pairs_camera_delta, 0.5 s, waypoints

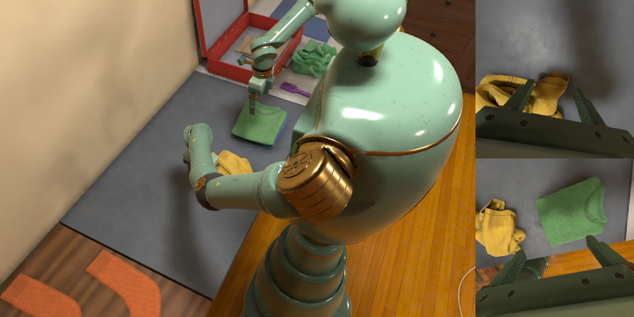R 78 -206 1302, -1 63 77, 43 -70 57, 110. L -122 65 1278, -1 63 78, -90 -35 27, 73. Base. Camera 1862, 1 -63 -78

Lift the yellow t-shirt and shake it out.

R: position x=+0 y=+0 z=+0 | L: position x=+1 y=+9 z=+12 rotation rx=+0.1 ry=-0.1 rz=+0.1 | base forward=+0 left=+0 turn_left=+0.0
